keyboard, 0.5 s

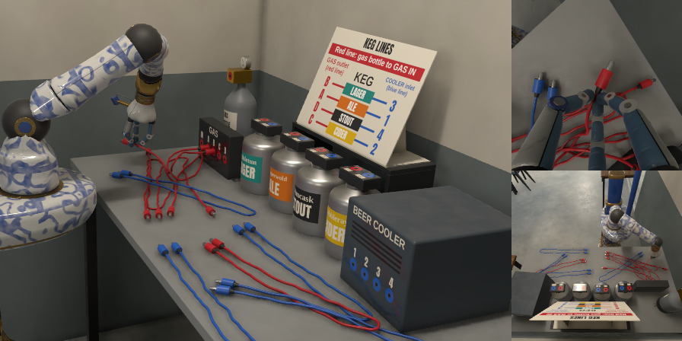R -342 631 1998, -22 95 20, 66 -1 75, 4, tips 0 -13 148, 4 6 147, -7 6 147. Base. Camera 1478, 2 33 94, 100 -6 0

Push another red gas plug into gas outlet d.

> d77 r32 s43 k5 e40 l2 x4 thumb 0 2 -1 index -2 -1 -1 middle 1 -1 -1
